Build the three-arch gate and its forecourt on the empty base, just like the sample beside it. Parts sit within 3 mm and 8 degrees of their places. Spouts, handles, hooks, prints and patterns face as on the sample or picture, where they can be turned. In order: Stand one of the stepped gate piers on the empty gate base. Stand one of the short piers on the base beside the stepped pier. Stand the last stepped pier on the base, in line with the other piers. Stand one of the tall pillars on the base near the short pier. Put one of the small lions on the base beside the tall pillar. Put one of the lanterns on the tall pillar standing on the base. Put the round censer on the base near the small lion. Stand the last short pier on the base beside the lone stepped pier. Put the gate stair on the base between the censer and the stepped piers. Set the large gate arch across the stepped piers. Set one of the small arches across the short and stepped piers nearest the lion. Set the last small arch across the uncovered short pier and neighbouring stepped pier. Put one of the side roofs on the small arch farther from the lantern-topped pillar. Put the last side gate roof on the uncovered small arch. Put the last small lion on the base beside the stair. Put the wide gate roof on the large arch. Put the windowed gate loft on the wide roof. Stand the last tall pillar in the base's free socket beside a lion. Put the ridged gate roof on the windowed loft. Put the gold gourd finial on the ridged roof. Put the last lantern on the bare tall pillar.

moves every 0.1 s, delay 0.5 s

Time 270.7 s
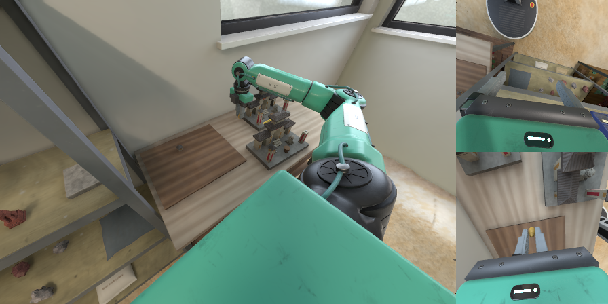C549 R514608408499600501557501418014e596565357 L400566232500600499425499433110e357532153 E459548

R545485499
R540491499
R534498499
R522508500
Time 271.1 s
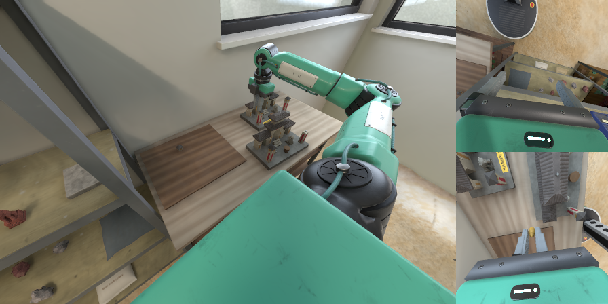C549 R535598408499600500556501417014e608558348 L400566233500600499425499433110e357532153 E459548

R511515499
R504514499
R501509499
R500504498
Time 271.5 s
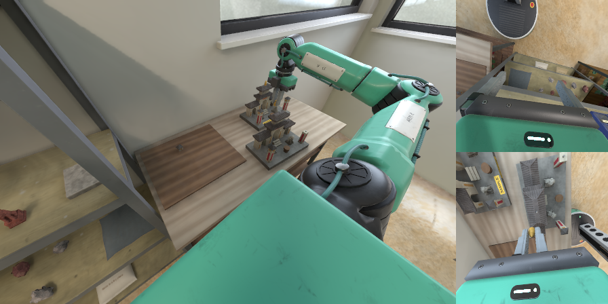C548 R554593408499600500555501417014e617552338 L400566233500600499425499433110e357532154 E459548

hold
hold
hold
hold
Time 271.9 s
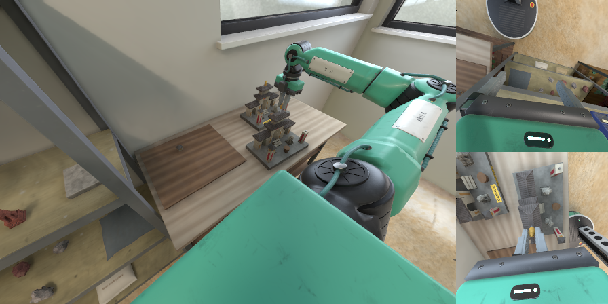C549 R558599408499600500555501417014e619550336 L400566233500600499425499433110e357532153 E459548

hold
R499499499
hold
R499499498
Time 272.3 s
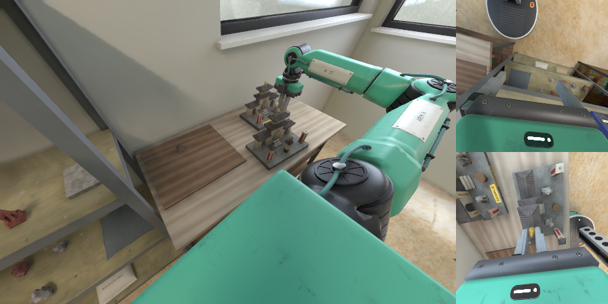C549 R558599408499600500555501417014e619550336 L400566233500600499425499433110e357532153 E459548

hold
hold
hold
hold
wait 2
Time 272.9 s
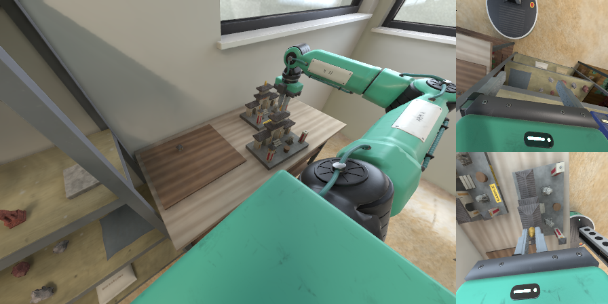C549 R558599408499600500555501417014e618550336 L400566233500600499425499433110e357532153 E459548

R500500499
R500502499
R500504498
R500504498
R500504499
R500504499
R500504499
R500503498
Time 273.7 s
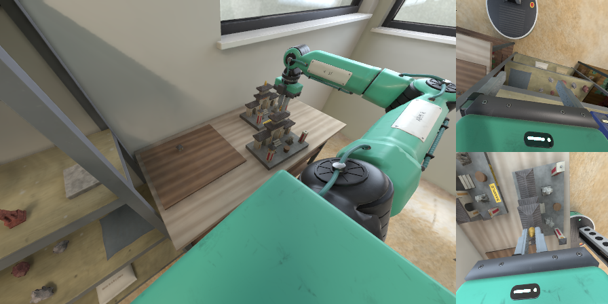C549 R558601408499600500555501417014e619550336 L400566233500600499425499433110e357532153 E459548

R500502498
hold
hold
hold
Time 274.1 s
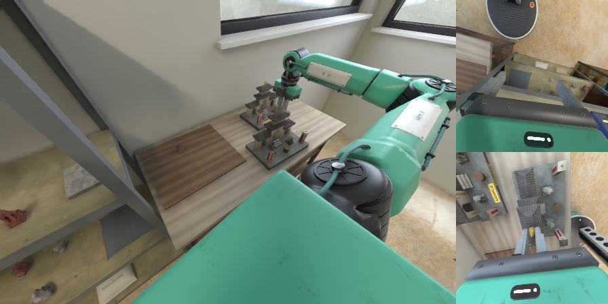C549 R558603408499600500555501417014e619550336 L400566233500600499425499433110e357532153 E459548

R500501499500500500510
R500501499500500500507
R500500499
hold
hold
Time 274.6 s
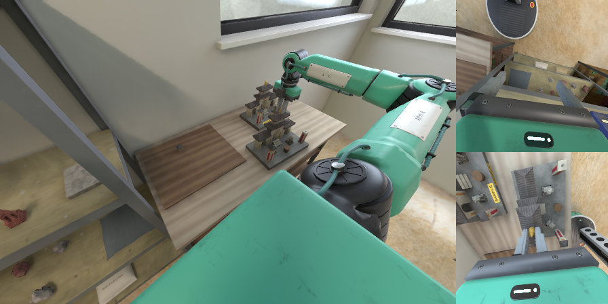C548 R558604408499600500555501417014e619550336 L400566233500600499425499433110e357532154 E459548

hold
R500488499
R498478499
R489477497
R477482495
R462490494500498500500
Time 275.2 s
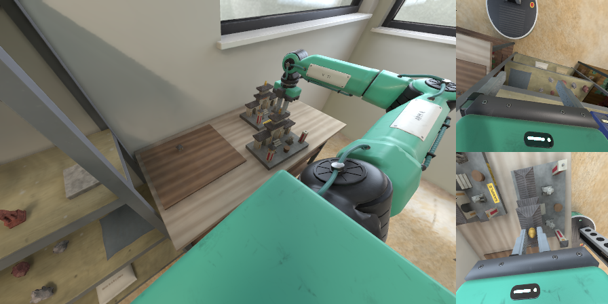C549 R558604408499600500555501417021e619550336 L400566233500600499425499433110e357532153 E459548

R451498493500497500518
R447504493500497500500
R447507493500497500500e470517528
R448509492500497500500e468515526
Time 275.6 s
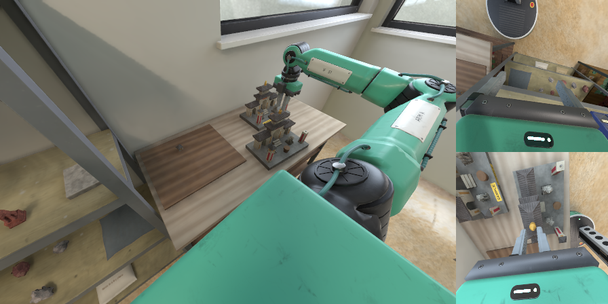C548 R554596408499600500555501417021e616552339 L400566233500600499425499433110e357532154 E459548

R448510492500497500500e466515525
R449512492500496500500
R449513493501496500500
R449514493500497500500
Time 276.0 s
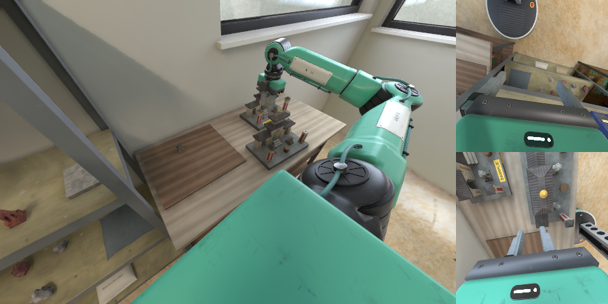C549 R533596405499600500559500419039e605560351 L400566233500600499425499433110e357532153 E459548

R449514493500497501500
R449515493500496501500
R450516493500496500500
R451517493501496500500
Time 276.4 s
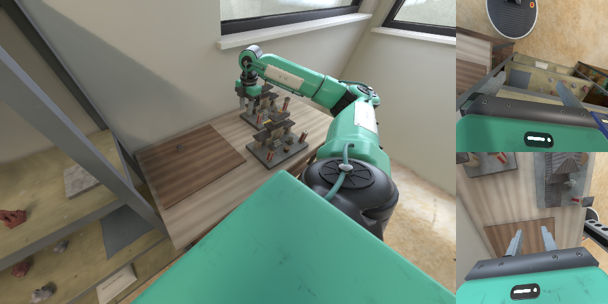C549 R510602402500600500563500423039e589567361 L400566233500600499425499433110e357532153 E459548

R450517493501496501500
R451518493500497501500
R451519493500497500500
R452521493500497500500
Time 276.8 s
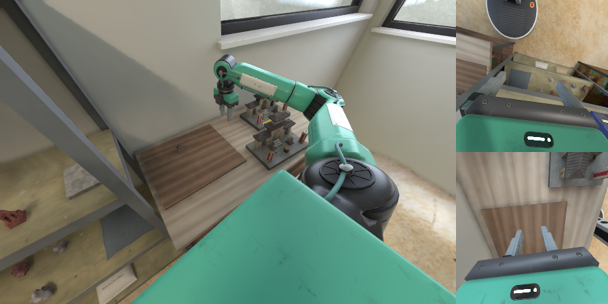C549 R487609399500600499567500426039e571573368 L400566232500600499425499433110e357532153 E459548

R452522494501497500500
R453523494501496501500
R455524493500496501500
R460525494
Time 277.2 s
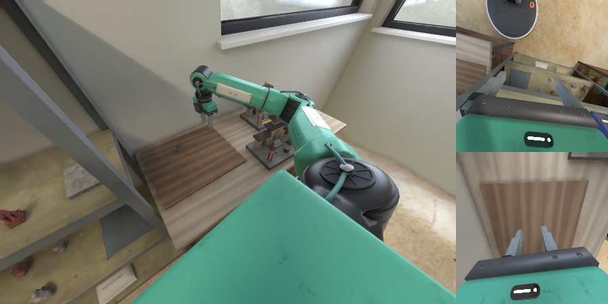C549 R465617396500600499571500430039e551579371 L400566232500600499425499433110e358532153 E459548

R466526496501498500500
R477525497
R487523498
R496517499500500501500
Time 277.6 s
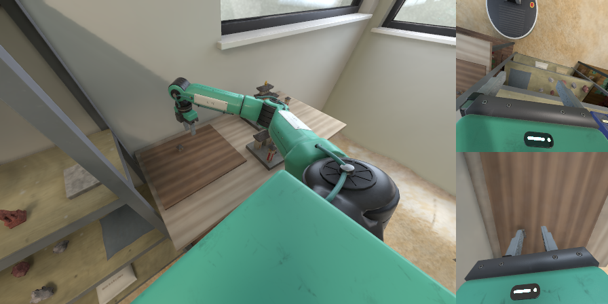C549 R446626394500600500574500433039e536583370 L401566232500600499425499433110e358532153 E459548

R500510500
R501504500
hold
hold
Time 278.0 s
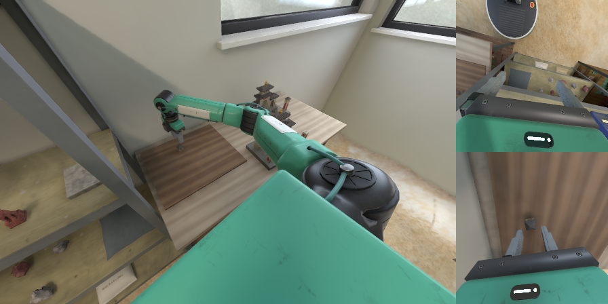C549 R430639392501600500577500436039e520588367 L401566232500600499425500433110e358532153 E459548

hold
R502499500
hold
R502499500
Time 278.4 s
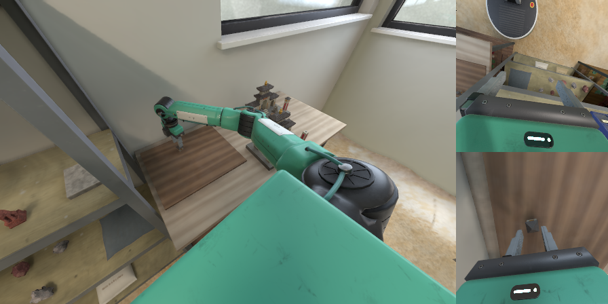C549 R429644391500600500577500436039e519589366 L401566232500600499425499433110e358532153 E459548

R503500501
hold
R502499500
hold
hold
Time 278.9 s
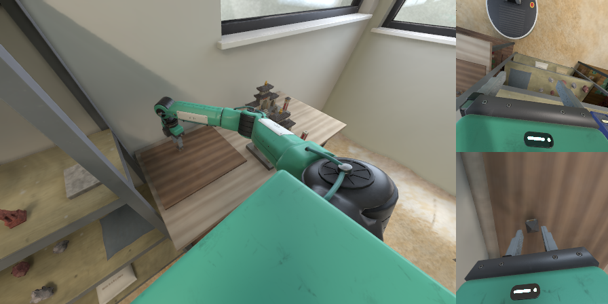C549 R429644392500600500577500436039e520589366 L401566232500600499425500433110e358532153 E459548

hold
hold
hold
hold
hold
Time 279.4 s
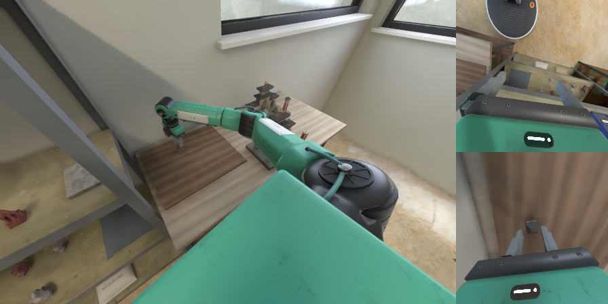C549 R430644392500600500577500436039e520589366 L401566232500600499425499433110e358532153 E459548

R500499499
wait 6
R502505499
R502511499
R502511499
R501509499
R500509500
R501509500
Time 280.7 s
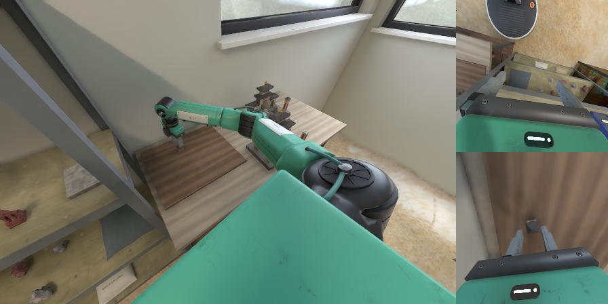C549 R429644392500600500577500436039e520590366 L401566232500600499425500433110e358532153 E459548

R501506499
R501504499
hold
hold
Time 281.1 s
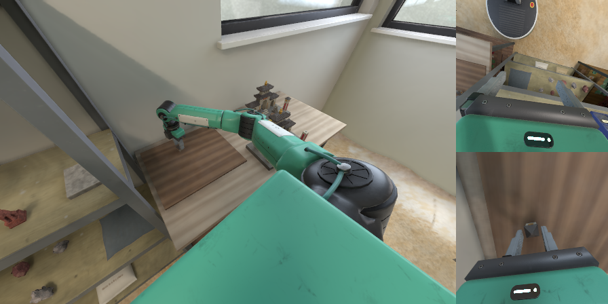C549 R430649392500600500577500436039e520592365 L401566232500600499425499433110e358532153 E459548

R501499499500500500460
hold
hold
R501499500
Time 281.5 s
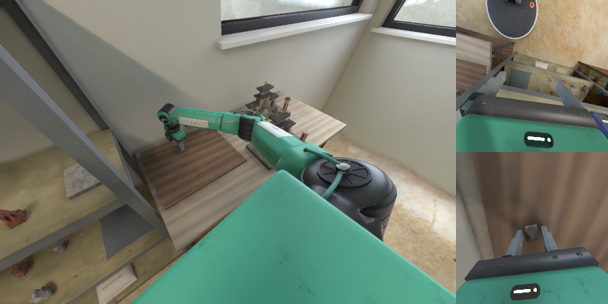C549 R430652392500600500577500436039e520593365 L401566232500600499425499433110e358532153 E459548

hold
hold
R502488499
R506476499
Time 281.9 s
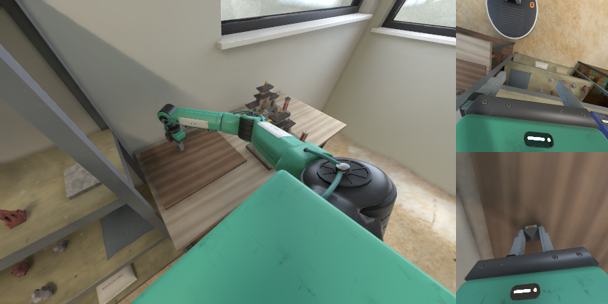C549 R430652392500600500577500436029e520593365 L401566232500600499425500433110e358532153 E459548

R518467497500501500500
R530463495
R539464494500501500500
R545468494500502500500
R548471494499503500500
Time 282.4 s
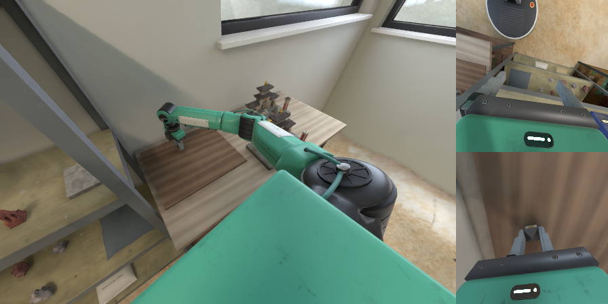C549 R431647391500600500577500436029e521591366 L401566232500600499425500433110e358532153 E459548

R549473494
R549475495499502499500
R550477496500503499500
R551478496500503500500
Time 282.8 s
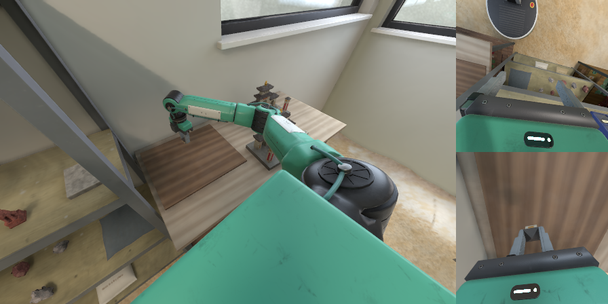C549 R446632389499600501575501434029e538586370 L401566232500600499425500433110e358532153 E459548

R552479496500502500500
R552480497499502499500
R552481498499503499500
R552482499500503500500
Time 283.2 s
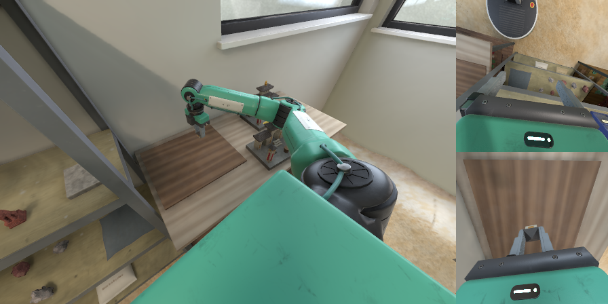C549 R467621388500600500572501431029e558581369 L401566232500600499425500433110e358532153 E459548

R552483500500503500500
R552483500
R552484501499502500500
R552485502500503500500
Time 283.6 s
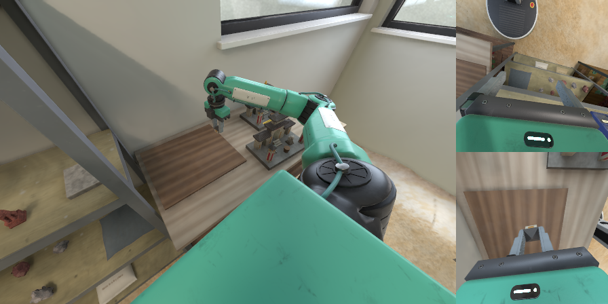C549 R489613387500600500570500428029e579574365 L400566232500600499425499433110e358532153 E459548

R553487503500503499500
R553488504500503499500
R552489505500503500500
R552491505500502500500
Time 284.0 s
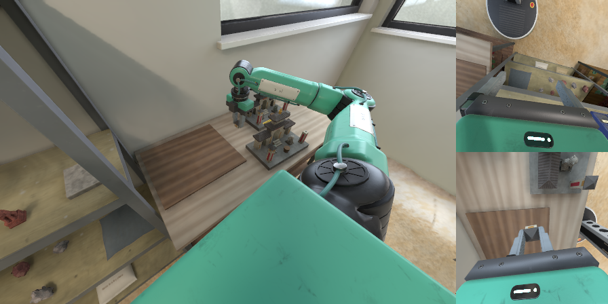C549 R512606388499600500567501426029e599564355 L400566233500600499425499433110e357532153 E459548

R553492506500502500500e523480469
R553494507500503500500e519483471
R552496508500503500500e516485473
R552498509500502499500e513487476
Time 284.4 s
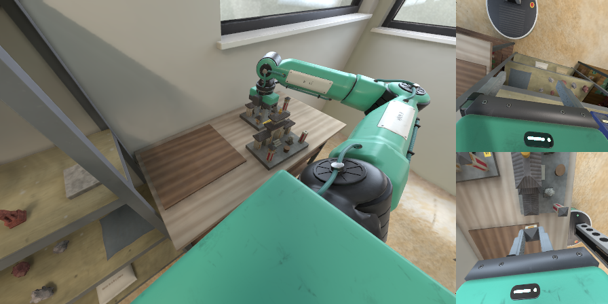C549 R536601390499600500563500423029e615553341 L400566233500600499425499433110e357532153 E459548

R552501510500502499500e511488478
R552506511500503500500e508489482
R551510511e506493486
R547517511501502500500e504497491
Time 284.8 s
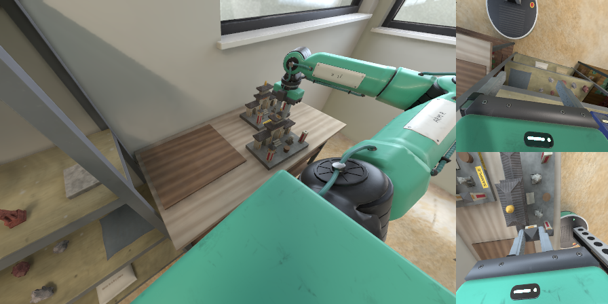C548 R559598394499600500560500420029e625544327 L400566233500600499425499433110e357532154 E459548

R542525510501503499500
R532532508500502499500
R521535505
R511532503
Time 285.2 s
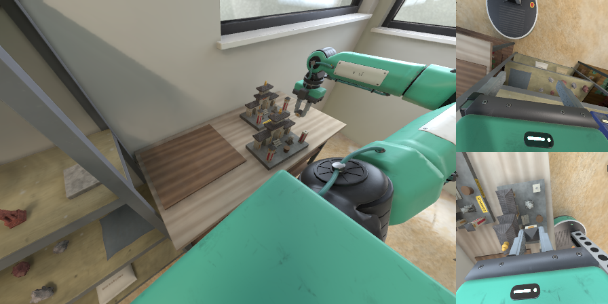C548 R582601400499600500558500418029e629540318 L400566233500600499425499433110e357532154 E459548

R505526500501501500500
R501518499
R500510498
R500504498
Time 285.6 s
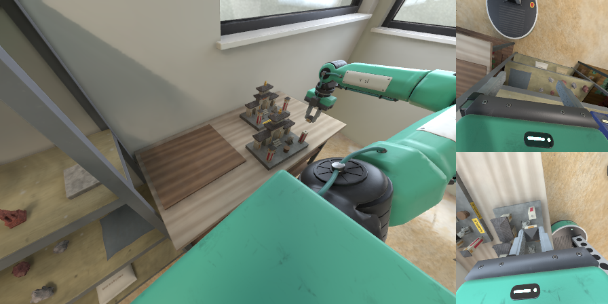C548 R597615404500600499556500417029e629540318 L400566233500600499425499433110e357532154 E459548

hold
hold
hold
hold
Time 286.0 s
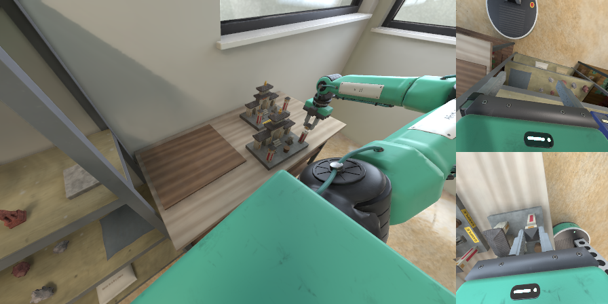C548 R598625404500600500555500416029e628540320 L400566233500600499425499433110e357532153 E459548

R499498499
R498498498
hold
hold
R500498499
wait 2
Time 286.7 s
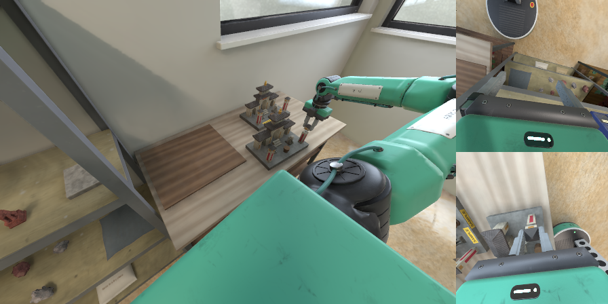C548 R598625404500600500555500416029e628540320 L400566233500600499425499433110e357532154 E459548

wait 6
R500500498
R500502498
R500504498
R500504499
R500504499
R500504498
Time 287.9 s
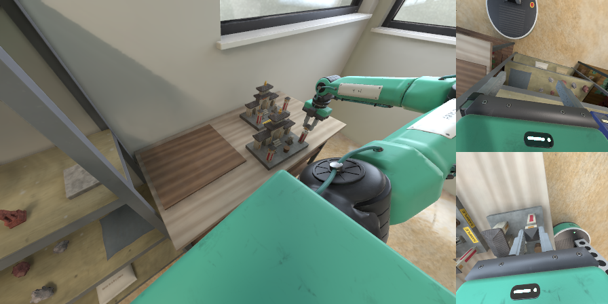C548 R598625404500600500555500416029e628540320 L400566233500600499425499433110e357532154 E459548

R500504498
R500503499
R500502499
hold
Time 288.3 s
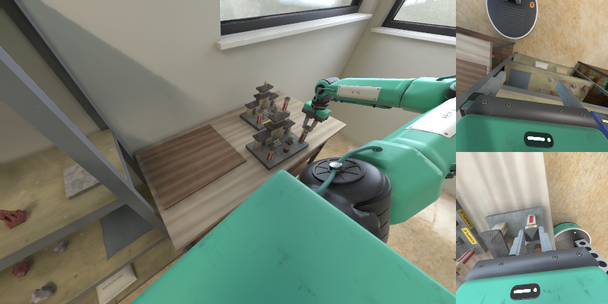C548 R598627404500600500555500416029e628541321 L400566233500600499425499433110e357532154 E459548

hold
hold
R500500499500500500510
R500500499500500500508
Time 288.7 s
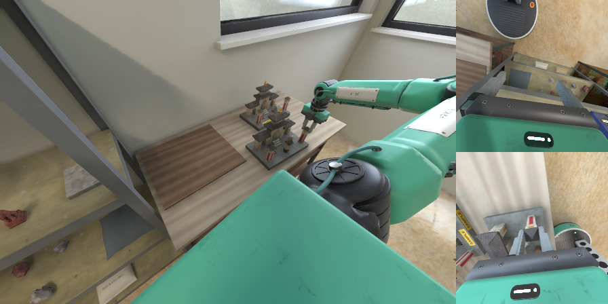C548 R598629404500600500555500416029e627541321 L400566233500600499425499433110e357532154 E459548

hold
hold
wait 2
R500488498e502502497
R500478498
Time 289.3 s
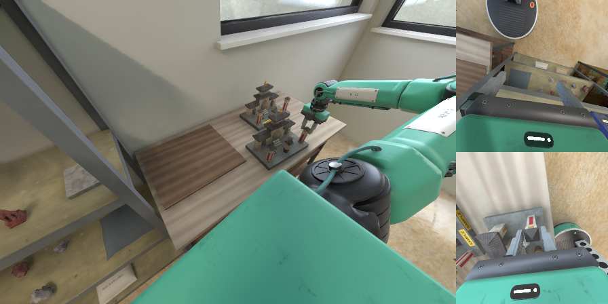C549 R598630404500600500555500416037e627541321 L400566233500600499425499433110e357532154 E459548

R501470499
R502467499
R505472500
R509481502
R515490505
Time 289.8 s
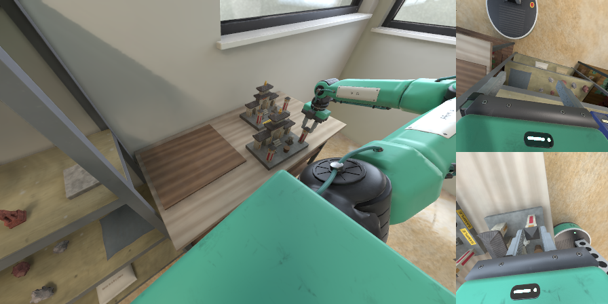C549 R598625404500600500555500416037e628541319 L400566233500600499425499433110e357532153 E459548

R520495506500500500540
R518487506500500500540e501504499
R514476504500500500540
R509472502500500500540
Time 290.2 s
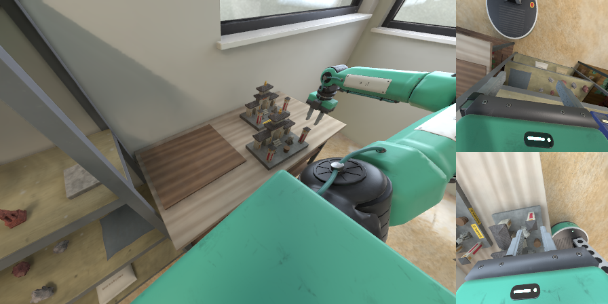C548 R600613405500600500555500416037e629539317 L400566233500600499425499433110e357532154 E459548

R505475500500500500530
R502482499
R502489499
R501495499
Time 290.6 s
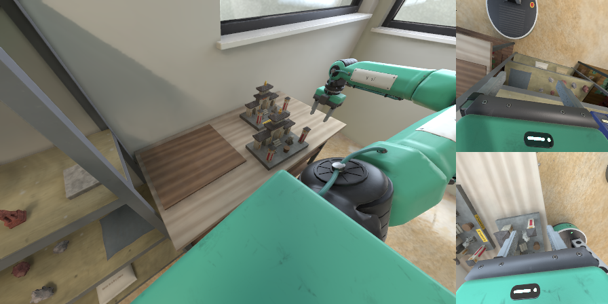C549 R607609407500600500555500416073e629540317 L400566233500600499425499433110e357532153 E459548

hold
hold
hold
hold
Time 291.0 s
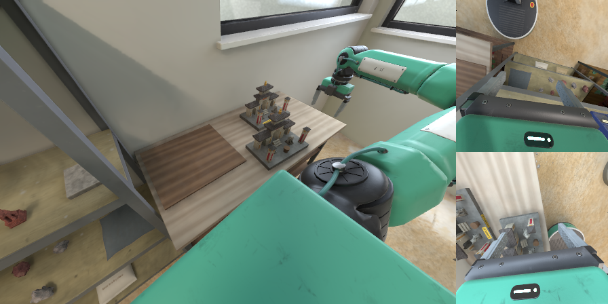C548 R610600408499600500555500417110e629539317 L400566233500600499425499433110e357532154 E459548

hold
hold
hold
hold
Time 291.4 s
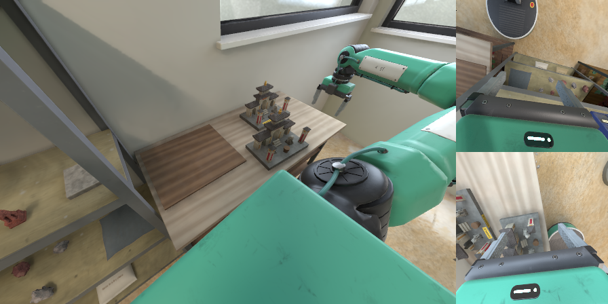C548 R610600408499600500555500417110e629539317 L400566233500600499425499433110e357532154 E459548

hold
hold
hold
hold
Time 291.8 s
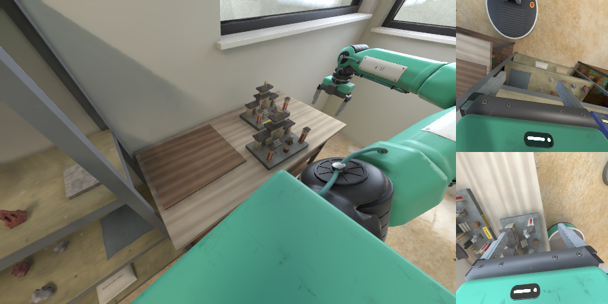C548 R609600408499600500555500417110e629539317 L400566233500600499425499433110e357532154 E459548

done
